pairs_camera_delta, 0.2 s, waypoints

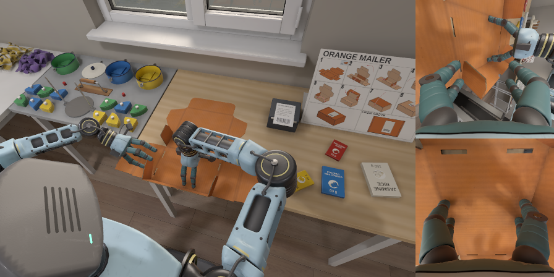R -52 117 914, 7 58 81, -29 79 -54, 112, tips 19 -66 131, 19 66 131, -19 66 131, -19 -66 131. L -222 72 872, 83 48 27, 48 -37 -80, 80, tips 19 48 131, 19 -48 131, -19 -48 131, -19 48 131. Base. Camera 821, -7 -58 -81

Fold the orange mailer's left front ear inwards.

R: position x=+0 y=+2 z=+4 grip=-10 thumb thumb_x=+0 thumb_y=+1 thumb_z=+1 index index_x=+0 index_y=-4 index_z=+2 middle middle_x=+0 middle_y=-4 middle_z=+1 ring ring_x=+0 ring_y=+2 ring_z=+1 | L: position x=+1 y=+0 z=+1 rotation rx=+0.0 ry=+0.0 rz=+0.1 grip=-1 index index_x=+0 index_y=+0 index_z=+0 middle middle_x=+0 middle_y=+0 middle_z=+0 ring ring_x=+0 ring_y=+1 ring_z=+0 | base forward=+0 left=+0 turn_left=+0.0
